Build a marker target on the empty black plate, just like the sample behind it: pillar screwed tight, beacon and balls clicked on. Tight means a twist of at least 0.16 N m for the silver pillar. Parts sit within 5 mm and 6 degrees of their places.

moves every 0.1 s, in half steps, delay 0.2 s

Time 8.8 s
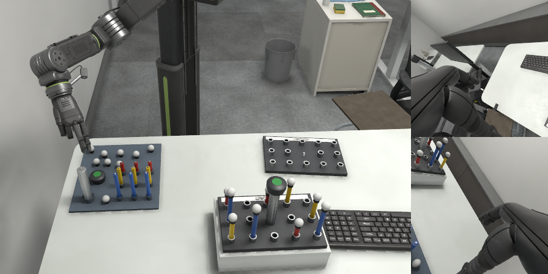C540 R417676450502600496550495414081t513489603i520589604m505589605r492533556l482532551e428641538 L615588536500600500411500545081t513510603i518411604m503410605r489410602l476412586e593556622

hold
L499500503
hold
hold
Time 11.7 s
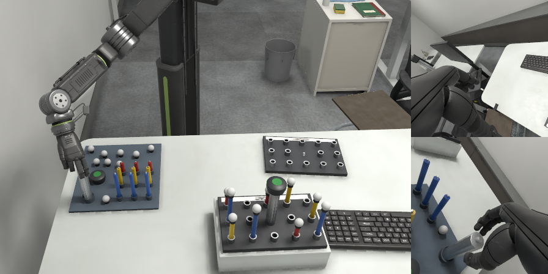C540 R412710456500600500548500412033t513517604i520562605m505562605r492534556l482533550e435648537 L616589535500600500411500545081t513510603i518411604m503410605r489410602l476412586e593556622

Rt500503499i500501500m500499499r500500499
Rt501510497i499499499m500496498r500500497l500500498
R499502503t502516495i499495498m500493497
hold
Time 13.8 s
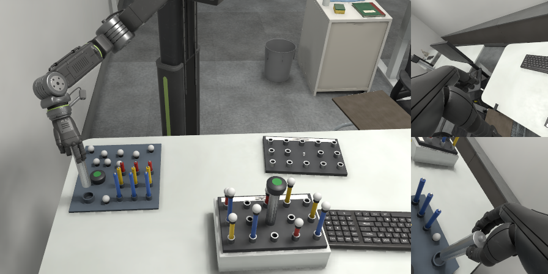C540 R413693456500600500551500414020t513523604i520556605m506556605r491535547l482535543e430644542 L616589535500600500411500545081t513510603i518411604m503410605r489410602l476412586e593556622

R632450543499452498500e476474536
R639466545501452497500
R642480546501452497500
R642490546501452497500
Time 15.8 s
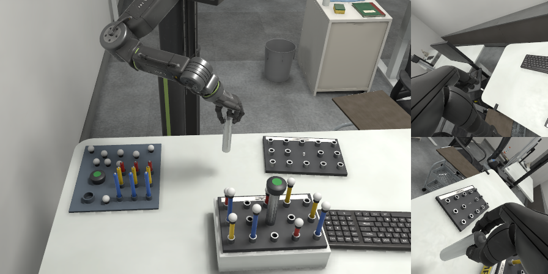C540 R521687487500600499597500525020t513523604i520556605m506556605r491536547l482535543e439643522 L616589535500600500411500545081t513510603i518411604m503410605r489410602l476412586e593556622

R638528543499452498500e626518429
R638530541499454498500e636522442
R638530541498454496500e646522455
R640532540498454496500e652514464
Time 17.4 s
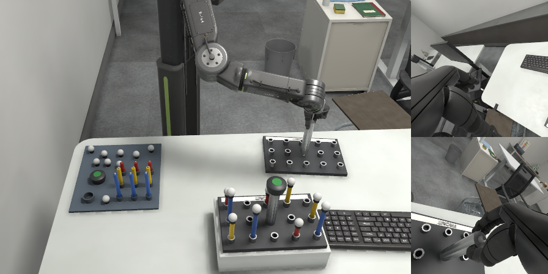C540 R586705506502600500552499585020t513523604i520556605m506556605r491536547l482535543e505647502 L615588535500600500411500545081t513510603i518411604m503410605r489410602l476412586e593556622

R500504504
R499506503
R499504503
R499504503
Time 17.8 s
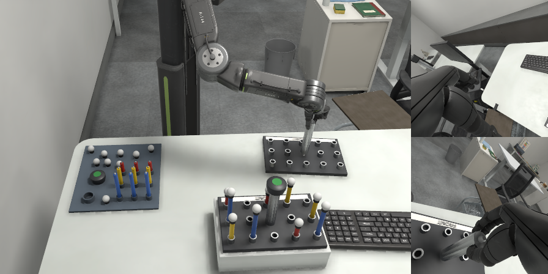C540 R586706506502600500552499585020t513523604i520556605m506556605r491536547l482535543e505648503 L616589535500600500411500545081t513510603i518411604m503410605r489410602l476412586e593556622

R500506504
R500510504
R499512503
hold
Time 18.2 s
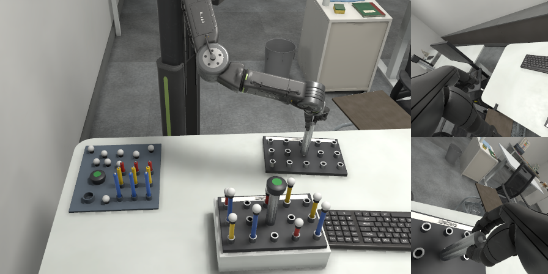C540 R586707506502600500552498585020t513523604i520556605m506556605r491536547l482535543e505648503 L616589535500600500411500545081t513510603i518411604m503410605r489410602l476412586e593556622

hold
R499500503
hold
hold
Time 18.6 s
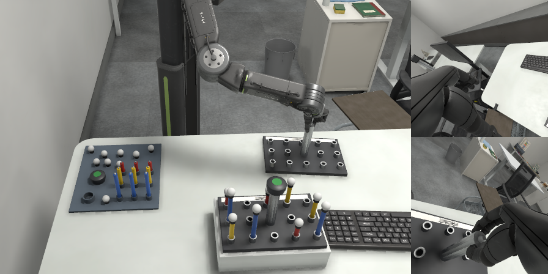C540 R586708506502600500552498585020t513523604i520556605m506556605r491536547l482535543e506648503 L615589535500600500411500545081t513510603i518411604m503410605r489410602l476412586e593556622

R499500503498532501500
R499500503498566501500
R500500504498600501500
R500500504499618498500
R500500504501630497500
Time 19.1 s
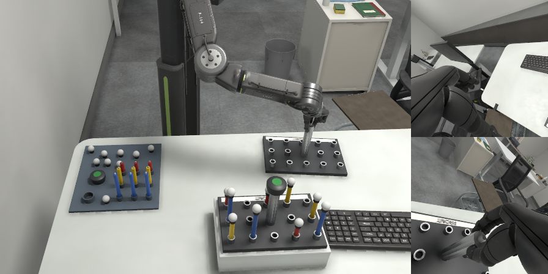C540 R586709506502600499563500577020t513523604i520556605m506556605r491536547l482535543e502649503 L616589535500600500411500545081t513510603i518411604m503410605r489410602l476412586e593556622

R500500506500634496500
R502500506500636496500
R503500503498636494500e491582599
R503500501498638496500
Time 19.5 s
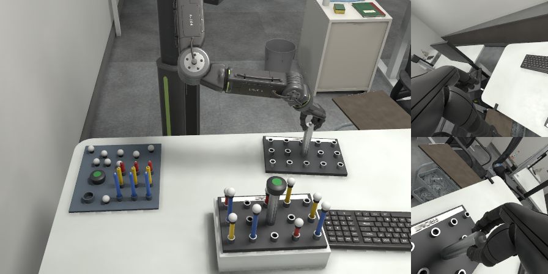C540 R586709506499600498598501521020t512523604i520555605m506556605r491536547l482535543e491653505 L615589536500600500411500545081t513510603i518411604m503410605r489410602l476412586e593556622

R501500502497634497500t503513497i499496499m499493498
R501500502497612497500t501505499i500499499m500498499
R499500503496580500500t501500500i500501500m500501500
R499500503497546499500t500499500i500502500m500501500
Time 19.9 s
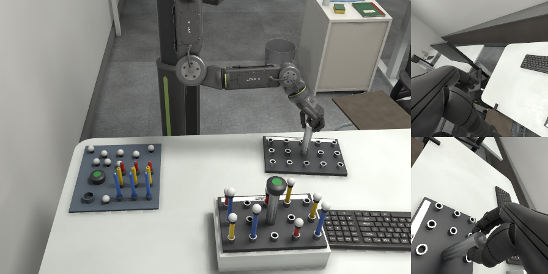C540 R586709506499600499586500449020t511522604i520555605m506556605r491536547l482535543e491665521 L615588535500600500411500545081t513510603i518411604m503410605r489410602l476412586e593556622

Rt501499500i500502500m500502500
R498498501498510501500t501498500i500503500m500502500
Rt501495500i500506501m500506500r500499501l500499501
Rt501494500i500507501m500506500l500500502
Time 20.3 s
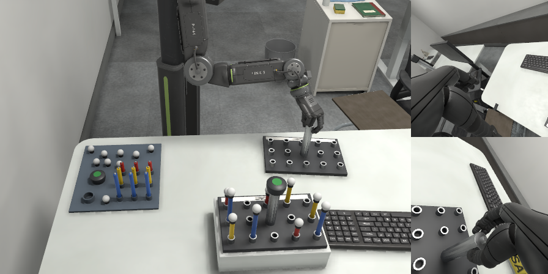C540 R587709506499600498564499423024t510520604i520557604m506558605r491536547l482535543e495670530 L616589535500600500411500545081t513510603i518411604m503410605r489410602l476412586e593556622

Rt501495500m500505500r500498505l500499503
Rr500499503l501497504
Ri500501500r500499506l501498504
R498500501503476501500l500500502
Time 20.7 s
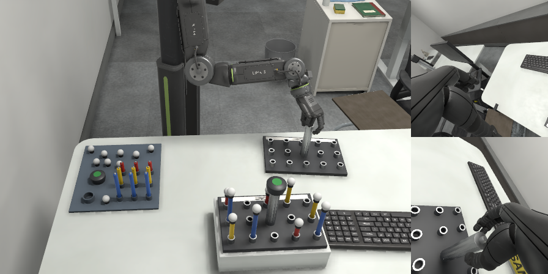C540 R586709506499600497562499422037t512514604i520564605m506565605r491534550l481534545e496670531 L616589535500600500411500545081t513510603i518411604m503410605r489410602l476412586e593556622

R500502500508444503500l500500502
R500502500511408506500r500500502
R502500499511382511500
R501498502509366516500l501500501
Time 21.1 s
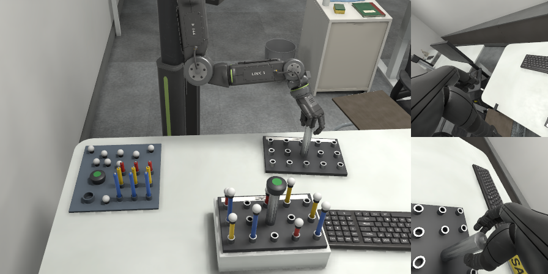C540 R587709506498600498570500429039t512514604i520564605m506565605r491534554l482533549e495669528 L616589536500600500411500545081t513510603i518411604m503410605r489410602l476412586e593556622

R500496500507360517500
R499496503503358518500
R499494503500358517500
R500494504497358514500
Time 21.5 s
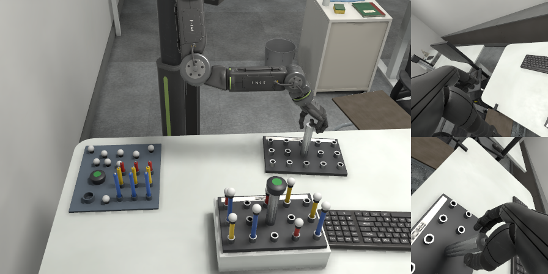C540 R587710507488599498599512500039t512514604i520564605m506565605r491534556l482533550e496656509 L615589535500600500411500545081t513510603i518411604m503410605r489410602l476412586e593556622

R498494505495358513500e588452477
R499494507492356512500e593440475
R497494508487356510500e594426472
R495494504483356507500e591418474
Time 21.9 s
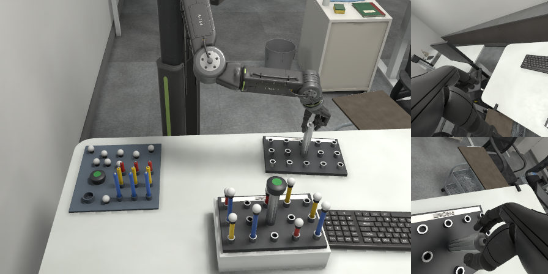C540 R586710506485598486575520562039t512514604i520564605m506565605r491534556l482533550e504650505 L616589535500600500411500545081t513510603i518411604m503410605r489410602l476412586e593556622

R492496501483358505500t500501500i500499500m500499500e582416479
R491496499486380503500t500507500i500493500m500493500e566428488
R490496497490410502500t500512500i500488500m500488500e549446493
R493496499494446500500t500511500i500488500m500487500e533466497
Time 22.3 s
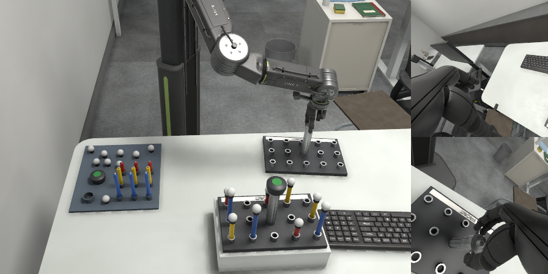C540 R587710507499595470507530595038t512514604i520564605m506565605r491534556l482533550e518638500 L616589535500600500411500545081t513510603i518411604m503410605r489410602l476412586e593556622

Rt500498500i500494500m500494500
R498498501498516501500t501505499i499496499m500498499e509484496
R503500501498558501500t501513497i498494498m499495497r500500498l500500498
R504498500498600501500t502521494i498492497m499492496
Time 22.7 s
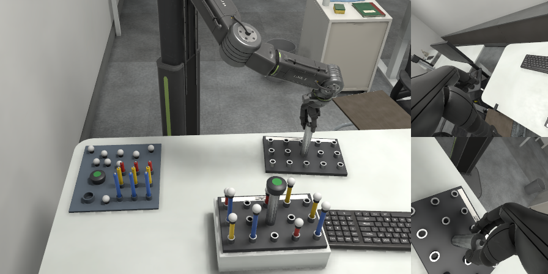C540 R586709507511594468470534589025t512518605i521556606m506556607r491534556l482533550e523631499 L616589536500600500411500545081t513510603i518411604m503410605r489410602l476412586e593556622

R507498501497630499500i498491497r500500497l501500498
R508498499499646498500i499490497m500490496l501500498
R508498499499654498500t503518495r500500498
R507498497499658498500r500500498l500500498
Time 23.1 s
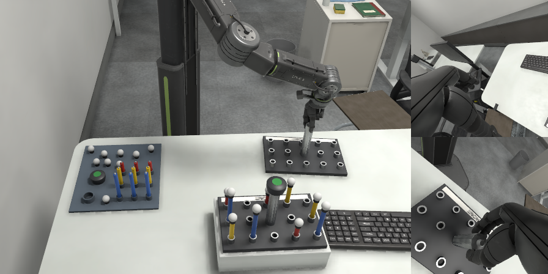C540 R586709507496594466510535593023t512521604i520556606m505557606r492534554l482533548e521630497 L616589535500600500411500545081t513510603i518411604m503410605r489410602l476412586e593556622

R505498496499658498500r500500498l500500498e472496485
R505498496499658498500
R502498495499658498500r500500498l500501498
R500498496499658498500
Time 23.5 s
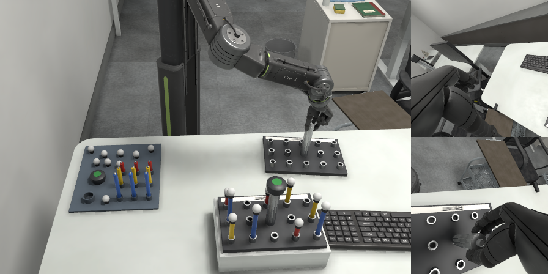C540 R587710506471594480577535553023t512520604i521555606m506557606r492533551l482533546e515631495 L616589535500600500411500545081t513510603i518411604m503410605r489410602l476412586e593556622

R500498494497658499500
R498498494497658499500r500501498l500501499e502518510
R496498495497658499500
R495498498497658499500e520518518
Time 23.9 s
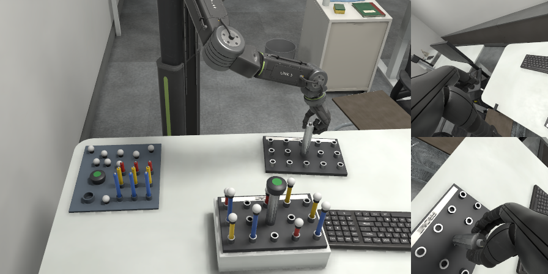C540 R587710506467594513587535465023t511520604i521555606m506557605r492533549l482534544e511633494 L616589535500600500411500545081t513510603i518411604m503410605r489410602l476412586e593556622

R495498498498658501500t504516496i498492498m499491497r500501499e536500513
R496498500498634501500t502507499i499496499m500496499e545484510
R496498500498600501500t501500500i501500500m501500500r500500501e541478505
R498498501498562501500t500499500i500501500m501502500r500499501
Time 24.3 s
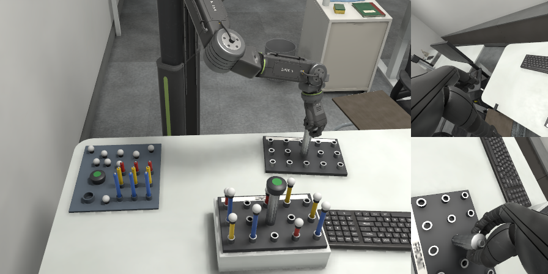C540 R586710505486594532539535415023t511520604i521555606m505557606r492535548l482534543e513634496 L615588535500600500411500545081t513510603i518411604m503410605r489410602l476412586e593556622

Rt501499500i500502500m500502500
Rt501498500i500503500m500503500
Rt501497500i500504500m500504500
Rt501494500i500508500m500506500r500500503l500500502
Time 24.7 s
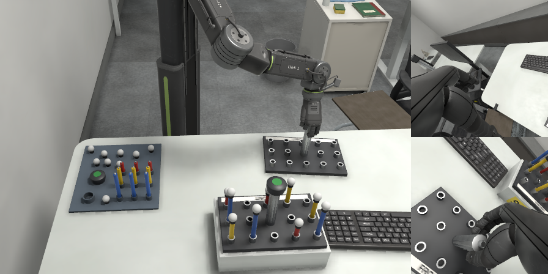C540 R587710505501594534497534406027t510518605i521557606m506559606r492534548l482535543e518632496 L616589535500600500411500545081t513510603i518411604m503410605r489410602l476412586e593556622

Rt501496500i499507500l500499503
Rt501498500i499504500l500499505
Rt501500500r500501503
R500498504500484500500r500500503l501499503e509484496
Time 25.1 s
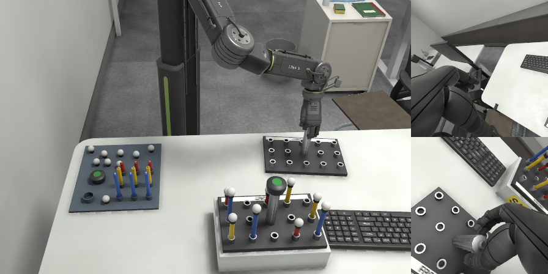C540 R587710505501594534496534406038t511513605i521564606m506564606r492534551l482534545e518632496 L616589535500600500411500545081t513510603i518411604m503410605r489410602l476412586e593556622

R502498504500450500500r500500503
R504496505500412500500e500468485
R506496504500378500500l500500501
R505496507500358500500r500500501
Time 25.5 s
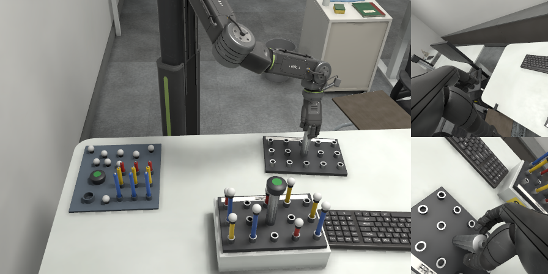C540 R587710505498594534505534406039t512513605i520565606m506565606r492534554l482533549e519630496 L616589535500600500411500545081t513510603i518411604m503410605r489410602l476412586e593556622

R504498509500348500500
R502498510502346499500
R502498510502344499500
R499498509502344499500
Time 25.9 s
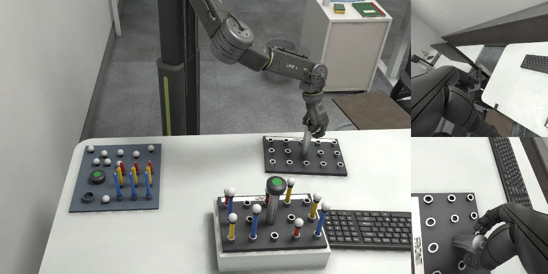C540 R587710506475594524566535433039t512513605i520565606m506565606r492534555l482533550e517626493 L616589535500600500411500545081t513510603i518411604m503410605r489410602l476412586e593556622

R499496509501344497500
R499496509501344497500
R497498508501344497500
R495498509502344499500e531508518
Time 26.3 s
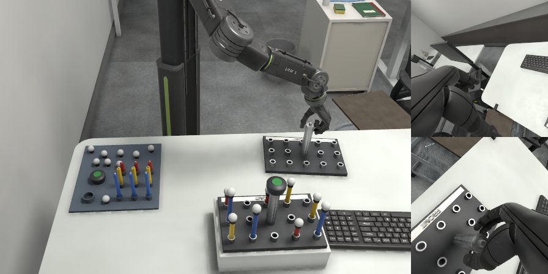C540 R587710506465593497593536507039t512513605i520565606m506565606r492534555l482533550e517624492 L616589535500600500411500545081t513510603i518411604m503410605r489410602l476412586e593556622

R492498507502342499500e536508520
R492498507502342499500e540508523
R491498506502342499500e540508525
R493498505503358501500t500506500i500494500m500494500
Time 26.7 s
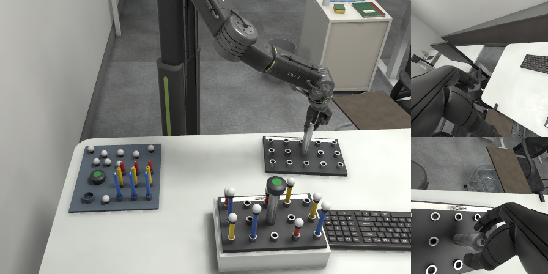C540 R586710506479594471555535576039t512513605i520565606m506565606r492534555l482533550e520624494 L616589535500600500411500545081t513510603i518411604m503410605r489410602l476412586e593556622

R493496503501390502500t500511500i500489500m500489500
R494496502501428502500t500512500i500487500m500487500
R496498502500462500500t500510500i500493500m500494500
R498498501498500501500t500505498i499496498m499497498
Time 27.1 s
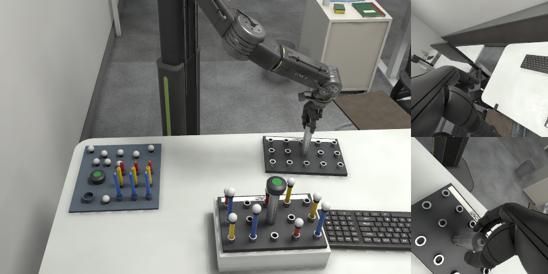C540 R586710506506594466484534593029t512518605i520559606m506559606r492534555l482533550e525625497 L616589535500600500411500545081t513510603i518411604m503410605r489410602l476412586e593556622

R501500502498544501500t501513496i499494497m499494496r500500498l500500498
R505500502498588501500t502519493i498490496m499491495l501500498e486500493
R507498501497622499500r500500497l501500498
R507498501497642499500t502517495l501500498
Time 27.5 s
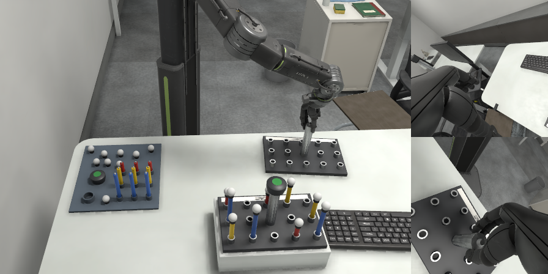C540 R586710507508594467477534591024t512521605i520557606m505557606r492534555l482533550e526626498 L616589535500600500411500545081t513510603i518411604m503410605r489410602l476412586e593556622

R508496499499652498500r500500498l500500498e470490480
R508496499499654498500m500490497r500500498l500500498e473484481
R507496497499656498500e478482483
R505498496499656498500r500500498l500500498
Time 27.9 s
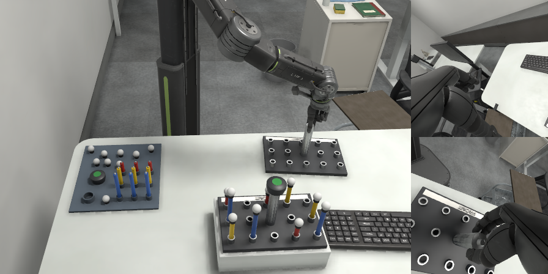C540 R586710506483594469543535583023t512521604i520556605m505557605r492534552l483533547e521625495 L615589535500600500411500545081t513510603i518411604m503410605r489410602l476412586e593556622

R505498496499656498500
R502496495499656498500i499491498m500491497r499500498l500501498
R500496496499658498500
R500496496499658498500e502514506
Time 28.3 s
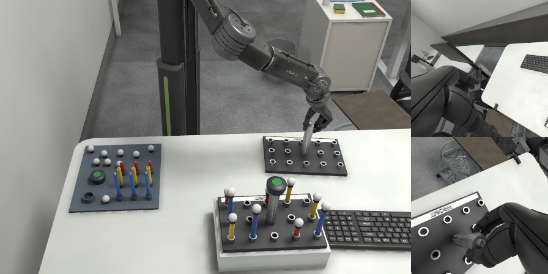C540 R587710506466594492591535521023t513521604i520556605m505557605r492534550l482533545e518623492 L616589535500600500411500545081t513510603i518411604m503410605r489410602l476412586e593556622

R498498494497658499500r500501499l500501499
R497496497497658499500
R495496498498658501500
R495496498498642501500t502510498i499496499m500495499e525520520
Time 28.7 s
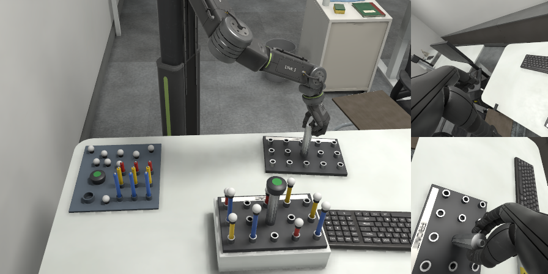C540 R587710506472594521575535444023t511520604i520556605m505557605r491534548l482534543e516625492 L615589535500600500411500545081t513510603i518411604m503410605r489410602l476412586e593556622

R496498500498610501500t501501500i500499500m500499500e530504516
R498496501498572501500t501499500i500501500m500501500
R499496503501540502500t502499500i500502500m500502500
R499498503501518502500t502499500i500503500m500503500
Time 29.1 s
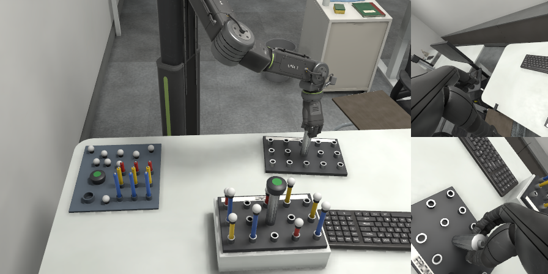C540 R587710505496594534513534407024t509519604i520555605m505556605r492535548l482534543e519628495 L615588535500600500411500545081t513510603i518411604m503410605r489410602l476412586e593556622

Rt501499500i500504500m500503500
Rt501494500i500508500m500506500r500499502l500499502
Rt501495500r500499505l500499504
Rt501498500i500504500
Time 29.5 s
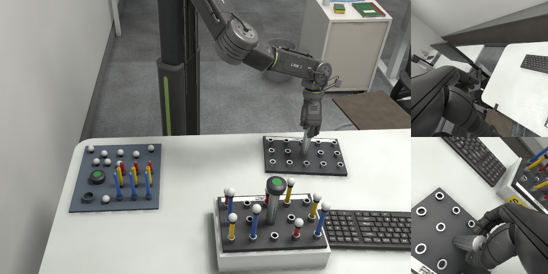C540 R587710505501594534496534406030t511517605i520559605m505560606r492535548l482534543e520628495 L616589535500600500411500545081t513510603i518411604m503410605r489410602l476412586e593556622

Rt501500500
R499498503500484500500r500500502l500500501
R502498504500450500500l500500501e500488494
R503498503500410500500r500500502l500500501
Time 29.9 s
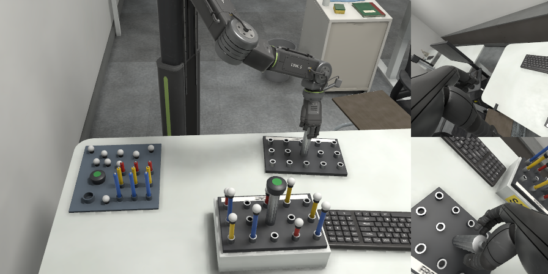C540 R587710505501594534497534406039t512513605i520565605m505565606r492534552l482533547e520628495 L616589535500600500411500545081t513510603i518411604m503410605r489410602l476412586e593556622

R506498504500378500500r500500502l500500501
R505498507500358500500l500500501e488476486
R504498509500348500500l501499502e493476488
R504496509500346500500e498476490
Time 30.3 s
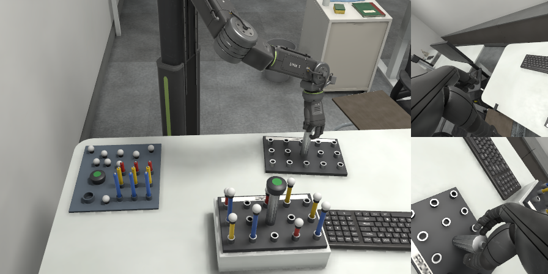C540 R587710505487594532533534412039t512513605i520565605m505565606r492534555l481533548e519626494 L616589535500600500411500545081t513510603i518411604m503410605r489410602l476412586e593556622

R502498510502344499500e502480495
R501496508502344499500e508486499
R499496509501344497500e514492503
R497496510501344497500
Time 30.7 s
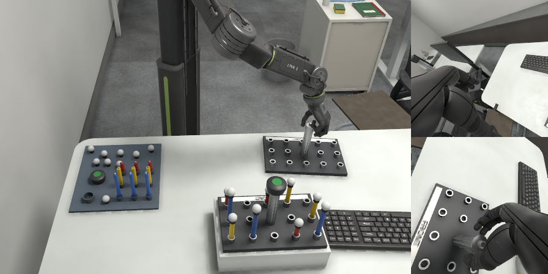C540 R587710506466593512587536467039t512513605i520565605m505565606r492534555l482532550e518622492 L616589535500600500411500545081t513510603i518411604m503410605r489410602l476412586e593556622

R496498510501344497500
R495498509502344499500
R492498507502342499500
R492498507502342499500
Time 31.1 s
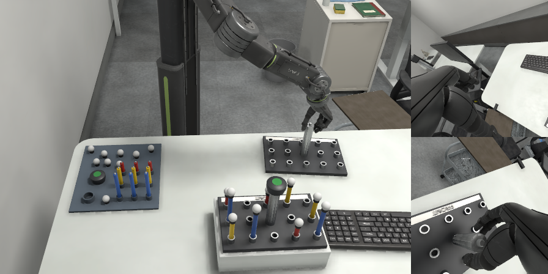C540 R587710506469593482582536546039t512513605i520565605m505565606r492534555l482532550e520621493 L616589535500600500411500545081t513510603i518411604m503410605r489410602l476412586e593556622

R491498506502342499500e538512525
R493498505503358501500t500505500i500495500m500494500e538506525
R494496502501390502500t500511500i500489500m500489500e534500521
R496498502501428502500t500512500i500488500m500487500
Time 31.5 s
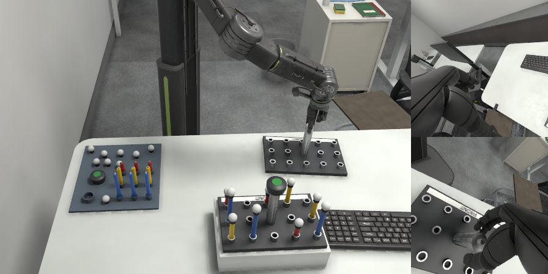C540 R586710506494594466517535592039t512513605i520565605m505565606r492534555l482532550e524624496 L616589535500600500411500545081t513510603i518411604m503410605r489410602l476412586e593556622

R496498502500462500500t500511500i500494500m500494500
R498498501500500500500t500505499i499497499m500497498
R501500502498546501500t501512496i498495498m500494496r500500498l500501498
R504500500498588501500t501518494i498491497m500490495l501500498
